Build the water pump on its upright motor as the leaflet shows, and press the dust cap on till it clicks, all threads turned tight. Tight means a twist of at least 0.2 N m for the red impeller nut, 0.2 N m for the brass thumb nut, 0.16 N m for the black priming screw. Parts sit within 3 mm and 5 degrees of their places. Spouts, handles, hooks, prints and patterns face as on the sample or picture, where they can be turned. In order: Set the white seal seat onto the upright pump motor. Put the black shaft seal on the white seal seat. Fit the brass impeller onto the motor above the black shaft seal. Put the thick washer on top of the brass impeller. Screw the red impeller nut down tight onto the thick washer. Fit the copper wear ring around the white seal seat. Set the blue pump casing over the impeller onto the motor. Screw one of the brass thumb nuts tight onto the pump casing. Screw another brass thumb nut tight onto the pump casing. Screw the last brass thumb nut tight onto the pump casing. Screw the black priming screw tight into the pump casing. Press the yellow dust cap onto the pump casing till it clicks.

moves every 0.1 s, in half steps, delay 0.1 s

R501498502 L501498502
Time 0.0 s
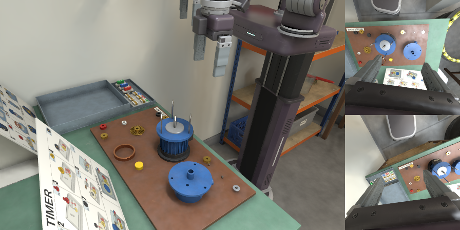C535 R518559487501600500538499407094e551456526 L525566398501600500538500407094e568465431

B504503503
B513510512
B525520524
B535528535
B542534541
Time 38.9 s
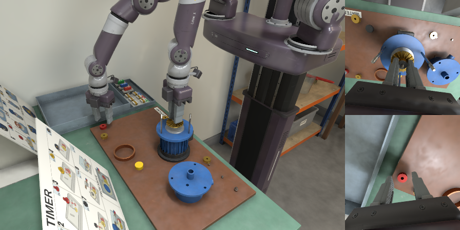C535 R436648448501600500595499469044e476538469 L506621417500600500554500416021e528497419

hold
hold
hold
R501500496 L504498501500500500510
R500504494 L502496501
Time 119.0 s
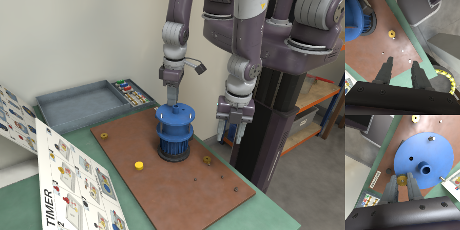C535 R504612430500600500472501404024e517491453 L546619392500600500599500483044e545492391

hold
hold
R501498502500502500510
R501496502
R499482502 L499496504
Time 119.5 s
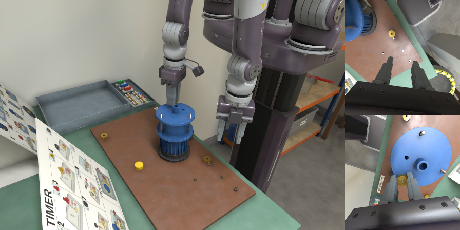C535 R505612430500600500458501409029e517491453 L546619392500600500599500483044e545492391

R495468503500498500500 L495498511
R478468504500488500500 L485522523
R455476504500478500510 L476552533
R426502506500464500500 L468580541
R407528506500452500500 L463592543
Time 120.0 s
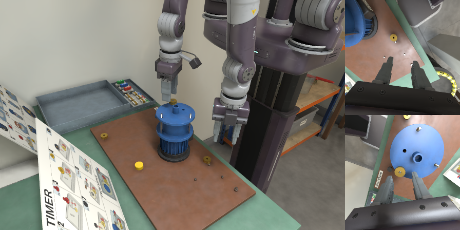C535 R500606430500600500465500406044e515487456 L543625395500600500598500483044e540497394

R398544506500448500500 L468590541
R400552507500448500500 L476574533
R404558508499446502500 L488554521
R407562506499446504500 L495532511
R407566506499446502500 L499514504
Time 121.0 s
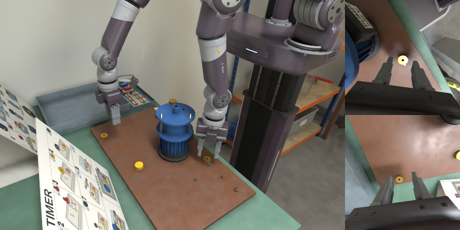C535 R449636432502600501557499418044e484526459 L535648405500600500599500483044e529521403

R468546501499484504500
R487530501
R498514499
hold
R502498501
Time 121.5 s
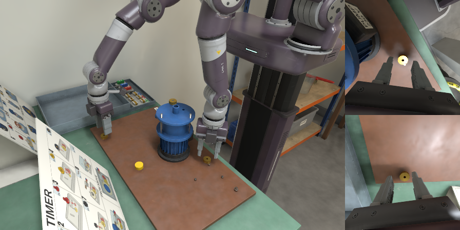C535 R441647432501600500568500426044e482542461 L535648405500600500599500483044e529521403

R502498501500500500500
hold
hold
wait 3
R504496501
hold
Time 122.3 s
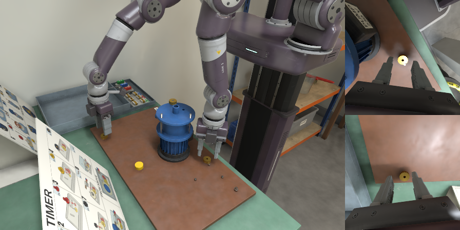C535 R440647432500600500568500426044e482542461 L535648405500600500599500483044e529521403

hold
hold
L502506501
L502514501
L502520501
L502522501
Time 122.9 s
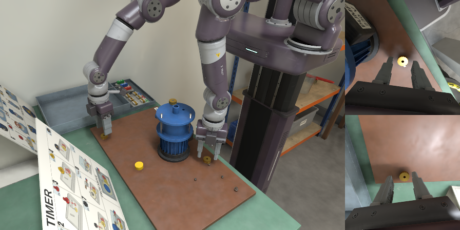C535 R441647432500600500568500426044e482541461 L535650405500600500599500483044e528522403

L502522501
L502518501
L502510501
L502504501500500500460
L502500501500500500460
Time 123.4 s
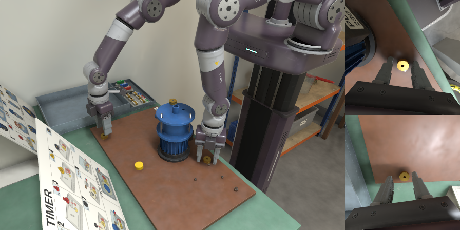C535 R441647432500600500568500426044e482541461 L535655405500600500599500483042e528528402

L502500501500500500474
hold
L502496501
L502484501
R502498501 L502464501500496500500
L501432502500476500500
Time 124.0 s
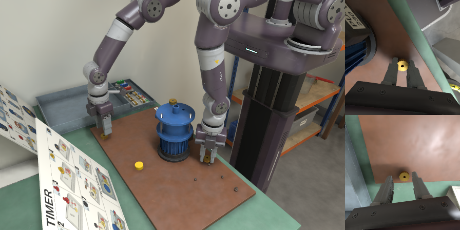C535 R441647432500600500568500426044e482541461 L535653405500600500599500483024e528527402

L501404502500452500500
L499390502500422500500
L495386503502398501500
L490386505502388499500
L481386507502386499500
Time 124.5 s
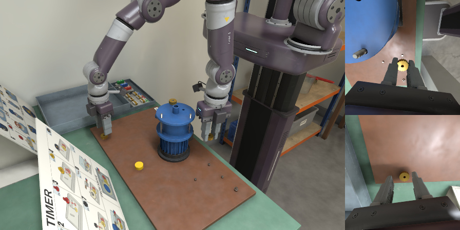C535 R441647432501600500568500426044e482542461 L534626405499600500589501546024e533502405

L467394513502386499500
L453406518502390501500
R502498501 L444438521500408500500
L442474521501434498500
L456500514500464500500
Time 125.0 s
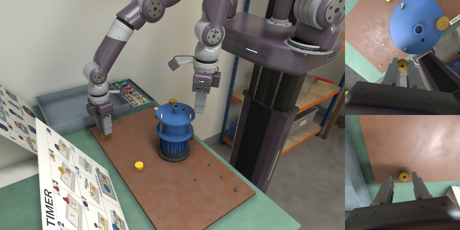C535 R441647432500600500568500426044e482542461 L523604409500600500516500599024e542480413

L479514508
L493512502
hold
hold
hold
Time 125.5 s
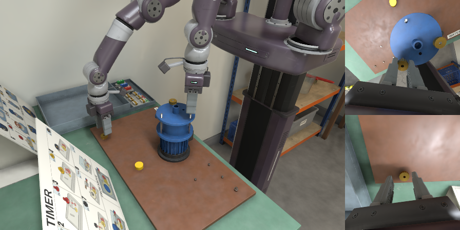C535 R441647432500600500568500426044e482542461 L518607410500600500506500600024e539482415

hold
hold
L502502501
L504506501
L504512501502500501500
L504514501
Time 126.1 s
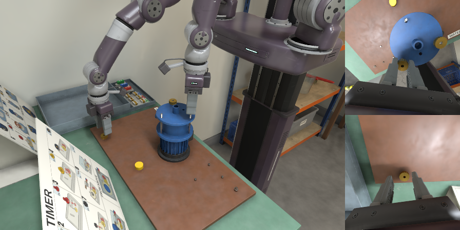C535 R441647432500600500568500426044e482542461 L518608411500600500507500600024e539483414

L504512501
L504506501
L502504501
L502504501
L502506501500524500500
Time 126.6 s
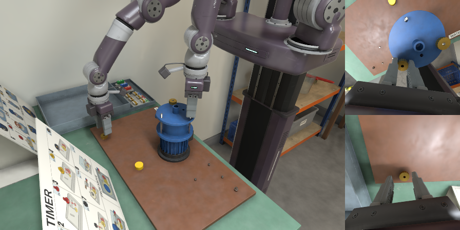C535 R441647432500600500568500426044e482542461 L518610411500600501506499600024e537485414

L502506501498568499500
L502504501498600499500
L502502501500610500500
L504504501500614500500
L504506501499612502500
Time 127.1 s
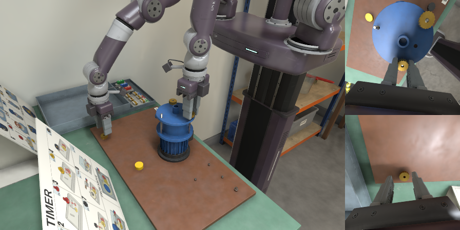C535 R441647432500600500568500426044e482542461 L518612410500600500572500569024e536487414

L504506501500612500500
L504506501500614500500
L504504501500612500500
L504504501500612500500
L504504501500612500500
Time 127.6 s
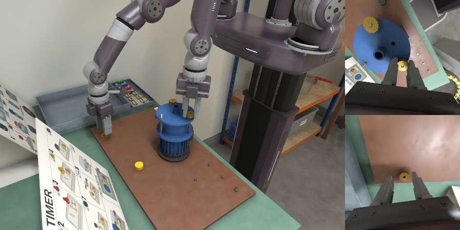C535 R441647432500600500568500426044e482542461 L518612410500600500596500472024e536487414

L504504501498614499500
L504504501498614499500
L504504501500612500500
L504504501500612500500
L504504501498614499500
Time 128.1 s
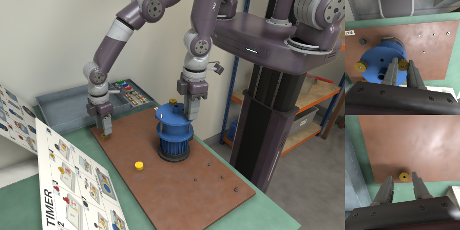C535 R441647432500600500568500426044e482542461 L518612410500600500524500403024e536487414

L504504501498614499500
L504504501500612500500
L504504501500612500500
L504504501500612500500
L504504501500614500500
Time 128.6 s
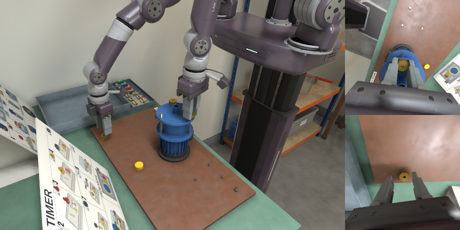C535 R441647432500600500568500426044e482542461 L518612410500600500428500431024e537487414

L504504501498612501500
L504504501498612501500
L504506501500614500500
L504504501500614500500
L504504501500612500500
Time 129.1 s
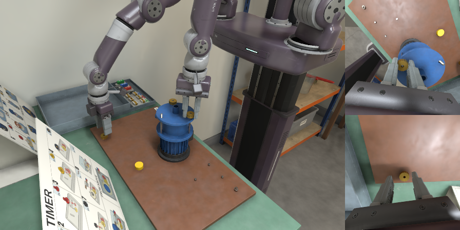C535 R441647432500600500568500426044e482542461 L518612410500600500404500528024e537487414

L504504501500612500500
L504504501500614500500
L504504501500588500500
L504504501499542502500
hold
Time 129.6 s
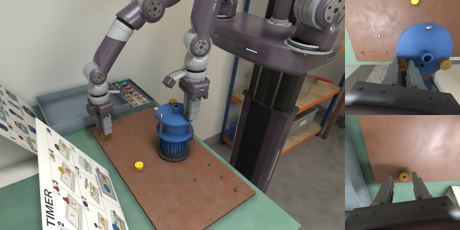C535 R441647432500600500568500426044e482542461 L518612410500600500462500593024e537488414

L504504501500502500500
hold
hold
L502498501500500500500
hold
hold
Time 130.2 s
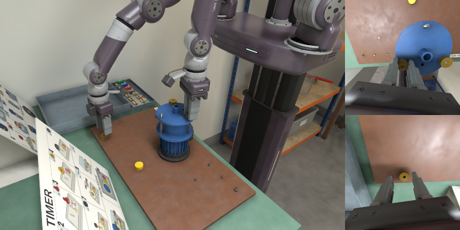C535 R441647432500600500568500426044e482542461 L518612410500600500465500594024e537487414

hold
L502502501500454500510
L504504501500410500500
L504504501500392500500
L502500501502394501500
L502500501502394501500
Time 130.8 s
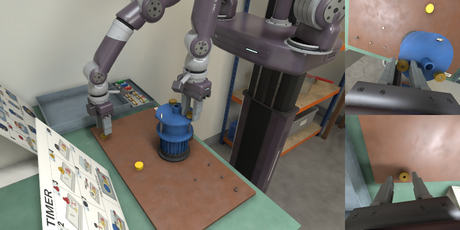C535 R441647432500600500568500426044e482542461 L518613411500600500423500564034e537488414

L502500501500392500500
L504498501501394498500
L504498501500394500500
L502498501500394500500
L502498501502392501500
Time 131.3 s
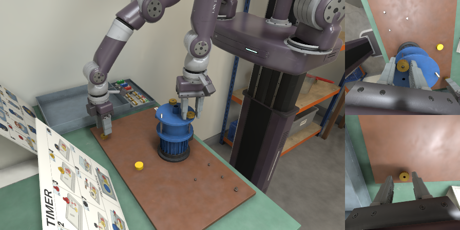C535 R441647432500600500568500426044e482542461 L518613411500600500404500472034e537488414

L502498501502392501500
L502500501500392500500
L502500501500396500500
L502498501502396501500
L502498501502394501500
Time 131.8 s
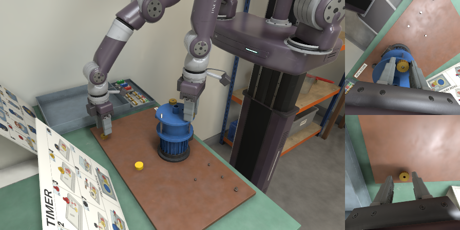C535 R441647432500600500568500426044e482542461 L518613411500600500471500404034e537488414

L504498501500392500500
L504498501500394500500
L502498501502394501500
L502500501502392501500
L502500501500392500500
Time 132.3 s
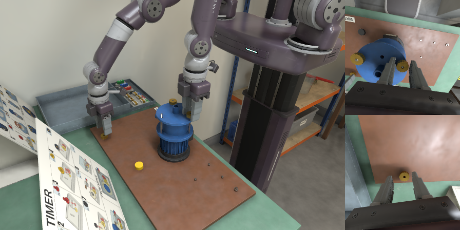C535 R441647432500600500568500426044e482542461 L518613411500600500563500423034e537488414

L502498501500394500500
L502498501502392501500
L502498501502394501500
L502498499500396500500
L502498499500392500500
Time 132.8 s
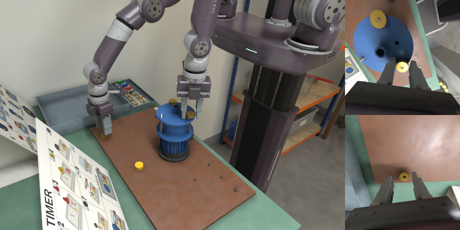C535 R441647432500600500568500426044e482542461 L518613411500600500599500510034e537488414

L502498501500392500500
L502498501500394500500
L502500501502396501500
L502500501502394501500
L504498501500400500500
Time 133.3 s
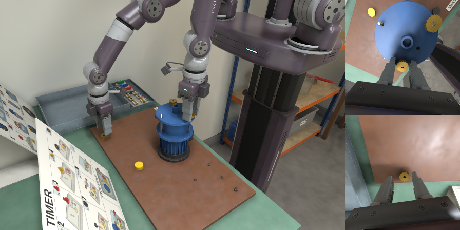C535 R441647432500600500568500426044e482542461 L518613411500600501546499589034e537488414

L504498501500438500500
L502498501500484500466
L502498501500542500500
L502498501498590501500
L502498501498610501500
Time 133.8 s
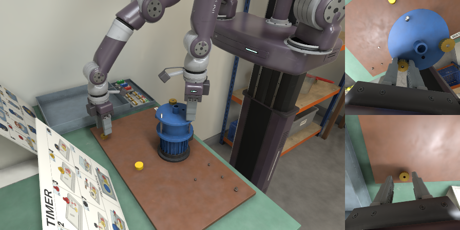C535 R441647432500600500568500426044e482542461 L518613410500600501513499599024e537488414

L502498501500614500500
L501498502500614500500
L503498503499614502500
L503498503500612500500
L503498503498614499500
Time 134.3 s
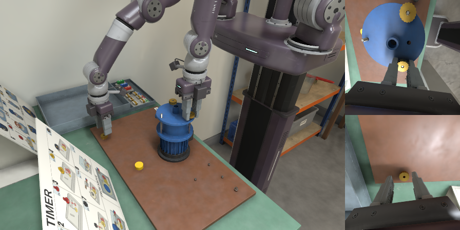C535 R441647432500600500568500426044e482542461 L518613410500600501592500539024e537488414

L503498503498614501500
L503498503500614500500
L503498503500614500500
L503498503500612500500
L504498501500614500500
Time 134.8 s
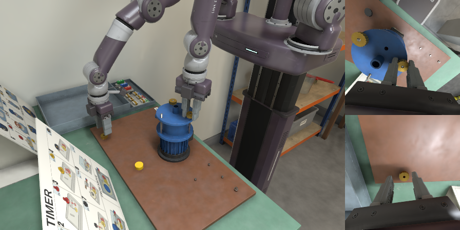C535 R441647432500600500568500426044e482541461 L518613410500600500580500440024e537488414

L504498501500614500500
L504498501498614499500
L504498501498614499500
L504498501500614500500
L504498501500612500500
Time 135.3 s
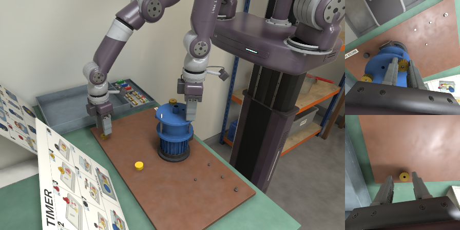C535 R441647432500600500568500426044e482542461 L518613410500600500488500401024e537488414

L504498501498614501500
L504498501499614502500
L504498501499614502500
L504498501498608501500
L504498501498582499500
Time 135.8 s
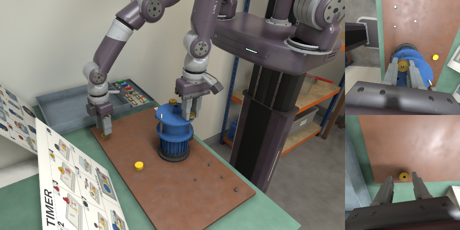C535 R441647432500600500568500426044e482542461 L518613411500600501408500461024e538489414

L504498501500554500500
L504498501499540502500
L504498501500536500500
L504498501500536500500
L504498501500542500500
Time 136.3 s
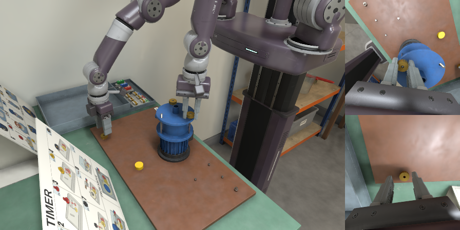C535 R441647432500600500568500426044e482542461 L518613411500600500401500515024e538489414

L504498501500568500500
L502498501499596502500
L502498501500610500500
L502498501499604502500
L502498501499568502500
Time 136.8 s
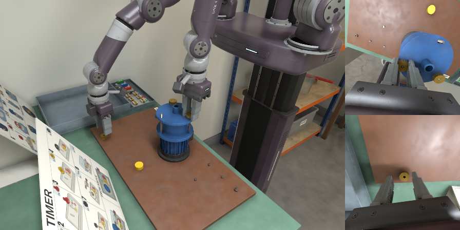C535 R441647432500600500568500426044e482542461 L518613411501600500434500575024e538489414

hold
L502498501500504500500
hold
L502498501500492500510
L502498501500454500500
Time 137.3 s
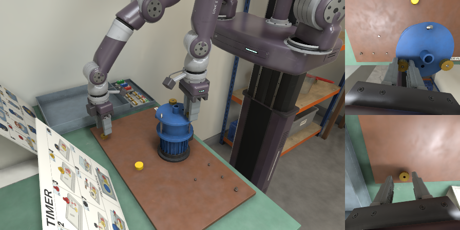C535 R441647432500600500568500426044e482542461 L518613411500600500460500591024e538489414

L502498501500412500500
L502498501500390500500
L502498501500388500500
L504498501500388500500
L504498501500388500500
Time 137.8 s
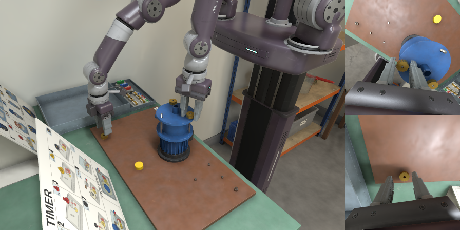C535 R441647432500600500568500426044e482542461 L518613411500600500408500539034e538489414

L502498501502386501500
L502498501502386501500
L502498501500388500500
L502500501500388500500
L502500501500388500500
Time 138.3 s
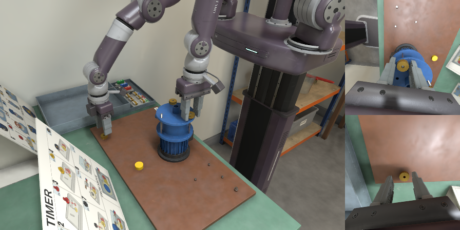C535 R441647432500600500568500426044e482542461 L518613411500600500420500440034e538488414

L502498501502386501500
L502498501502388501500
L504498499502386499500
L504498501501388498500
L502498501500388500500
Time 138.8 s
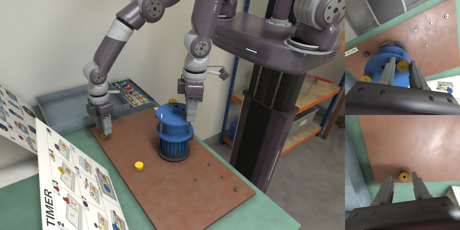C535 R441647432500600500568500426044e482542461 L518613411500600500512500401034e538489414

L502498501500388500500
L502498501502386501500
L502500501502388501500
L504500501500388500500
L504498501500386500500
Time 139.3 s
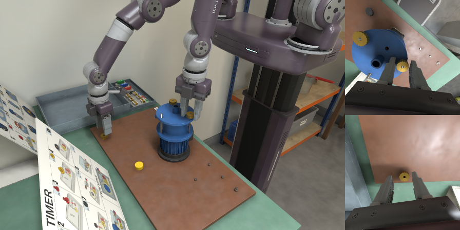C535 R441647432500600500568500426044e482542461 L518613411500600501592500460034e538489414

L502498501500386500500
L502498501500388500500
L502498501500386500500
L502498501500386500500
L502500501502386501500
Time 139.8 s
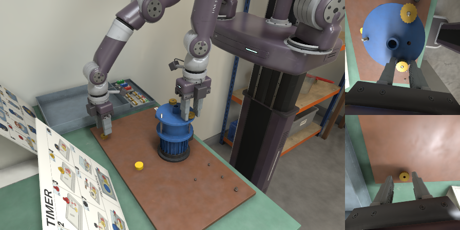C535 R441647432500600500568500426044e482542461 L518613411500600500581500559034e538488414

L502500501502388501500
L502498499500396500500
L504498499500434500500
L504498501500484500466
L502498501498542499500
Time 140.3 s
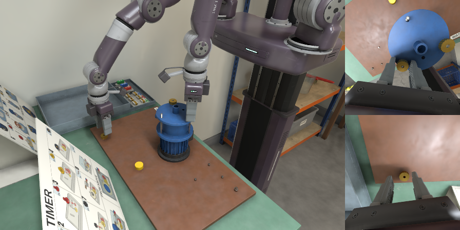C535 R441647432500600500568500426044e482542461 L518613410500600501502499600034e538488414

L502498501498588501500
L501498502499610502500
L501498502500612500500
L501498502500614500500
L501498502500614500500
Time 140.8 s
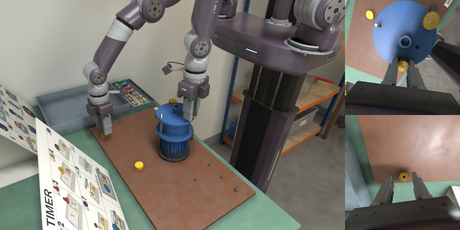C535 R441647432500600500568500426044e482542461 L518613410500600500569500573024e538489414

L501498502499614502500
L503498503499614502500
L503498503498614501500
L503498503498612499500
L503498503500614500500
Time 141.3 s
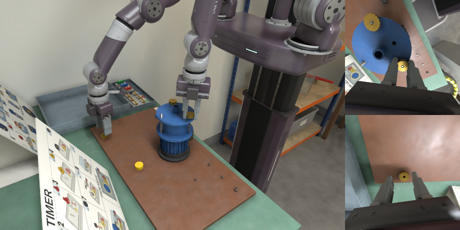C535 R441647432500600500568500426044e482542461 L518613410500600500597500477024e538489414

L503498503500614500500
L503498503500614500500
L503498503500612500500
L504498501500612500500
L504498501498614499500
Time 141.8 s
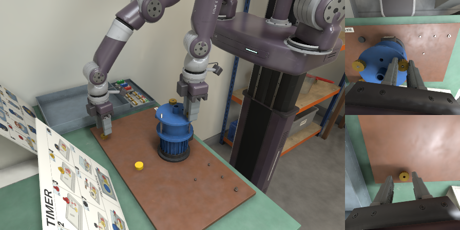C535 R441647432500600500568500426044e482541461 L518613410500600500529500404024e538489414

L504498501498614499500
L504498501500612500500
L504498501500612500500
L504498501499614502500
L504498501499612502500
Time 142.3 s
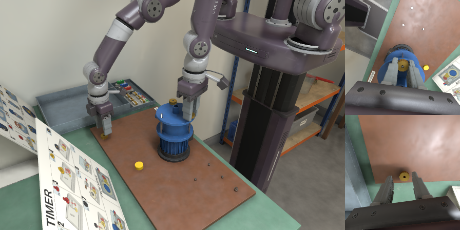C535 R441647432500600500568500426044e482542461 L518613411500600501431501427024e539489414

L504498501498612501500
L504498501498612501500
L504496501499612502500
L502496501499614502500
L502496501499614502500
